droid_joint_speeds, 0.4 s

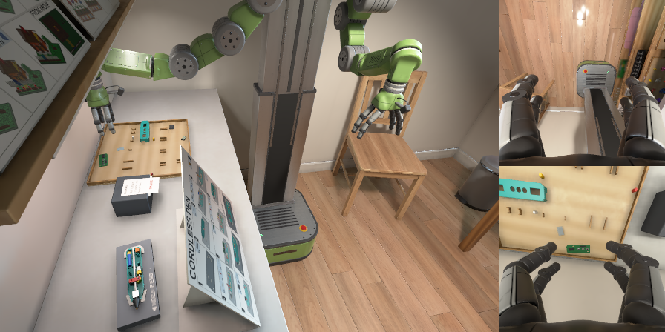R joints 92 39 11 52 134 129 33, 68 -755 170, 0 3 -100, 99 15 0, 74, tips 19 -45 147, 18 44 147, -18 45 147, -18 -45 147. L joints -5 -55 85 86 111 158 -154, 351 172 238, 0 0 -100, 0 -100 0, 126, tips 18 74 147, 18 -74 147, -18 -74 147, -18 74 147. Torso joints 825. Base. Camera 1058 -470 734, -75 20 -63, 22 97 5

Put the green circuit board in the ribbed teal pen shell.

[-0.01, 0.00, 0.00, 0.00, -0.01, 0.00, 0.01, 0.41, 0.000, 0.000, 0.000, 0.000, 0.000, 0.000, 0.000, 0.000, 0.000, 0.000, 0.000, 0.000, 0.00, 0.03, 0.01, -0.04, -0.01, 0.01, -0.01, 0.00, 0.000, 0.000, 0.000, 0.000, 0.000, 0.000, 0.000, 0.000, 0.000, 0.000, 0.000, 0.000, -0.010, -0.001, 0.000, -0.001]
